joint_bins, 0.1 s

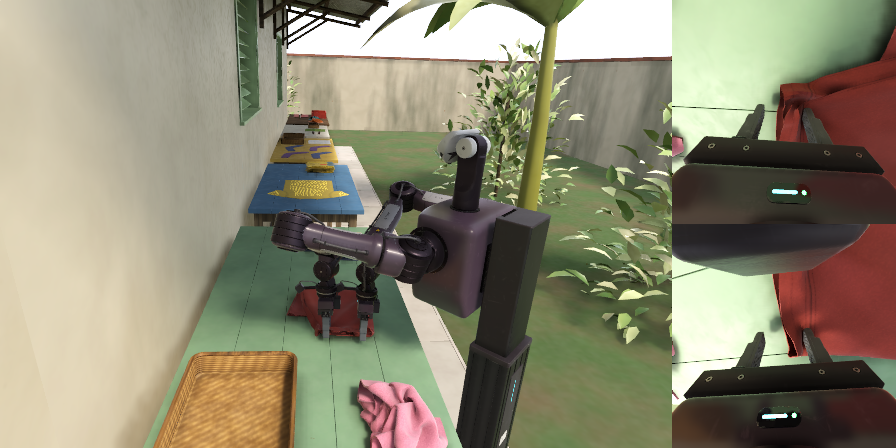R joints 96 -11 -109 101 -61 3 161, 271 148 825, -6 13 -99, 65 -75 -14, 55. L joints 110 45 -129 120 -68 5 21, 362 222 826, -12 8 -99, 65 -75 -14, 55. Torso joints 682. Base. Camera -451 1049 1625, 65 -68 -35, -72 -70 3

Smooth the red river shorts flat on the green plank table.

127 128 128 128 129 128 128 116 128 129 127 129 127 128 128 115 128 128 128 128
